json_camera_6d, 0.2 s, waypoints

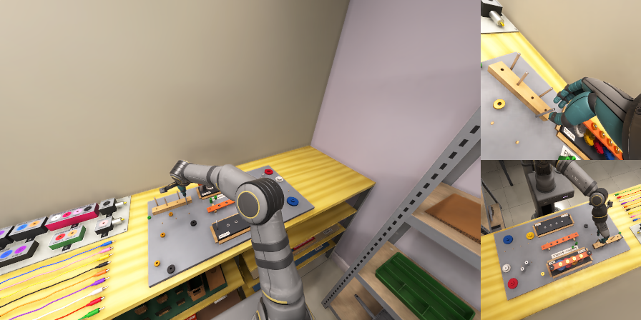R -256 147 727, 0 83 55, -44 -49 75, 18, tips 13 24 104, 20 55 105, 5 55 105. Base. Camera 625, 0 -83 -55
{"arm": {"position": [-0.256, 0.147, 0.727], "rotation": [-0.897, 0.245, -0.367, -0.441, -0.494, 0.749], "gripper": 0.018, "thumb": [0.013, 0.024, 0.104], "index": [0.020, 0.055, 0.105], "middle": [0.005, 0.055, 0.105]}, "base": [0.000, 0.000, 0.000]}

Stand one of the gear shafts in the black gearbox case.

{"arm": {"position": [-0.257, 0.163, 0.737], "rotation": [-0.897, 0.241, -0.369, -0.441, -0.498, 0.747], "gripper": 0.018, "thumb": [0.012, 0.024, 0.105], "index": [0.020, 0.054, 0.106], "middle": [0.005, 0.055, 0.106]}, "base": [0.000, 0.000, -0.001]}
